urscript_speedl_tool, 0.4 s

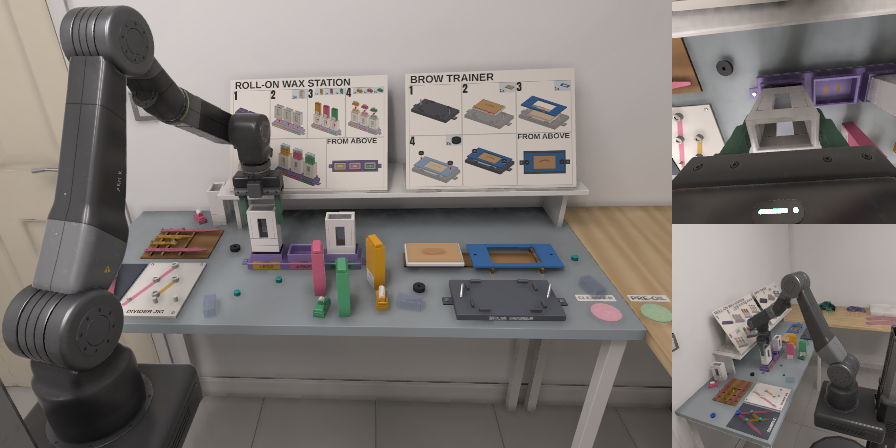R -206 525 1011, 0 100 0, 100 0 -8, 70. Base. Camera 1504, -2 48 88, 100 5 0

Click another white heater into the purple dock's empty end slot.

speedl(in_tool([-0.001, 0.000, 0.054, 0.00, 0.03, 0.00]), a=5)
rq_move(117)
set_base([0.000, 0.000, 0.000])
